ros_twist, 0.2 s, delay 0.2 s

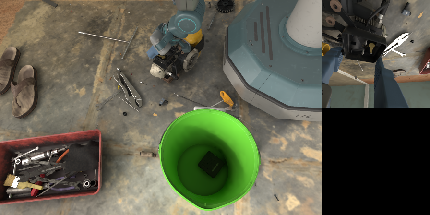R 535 91 175, 57 -10 -82, 41 89 19, 78. Camera 358 588 819, 16 -39 -91, -98 -13 -11

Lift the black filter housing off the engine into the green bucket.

twist: {linear: {x: 0.000, y: -0.001, z: 0.035}, angular: {x: 0.00, y: 0.00, z: 0.00}}
gripper: {position: 0.067}
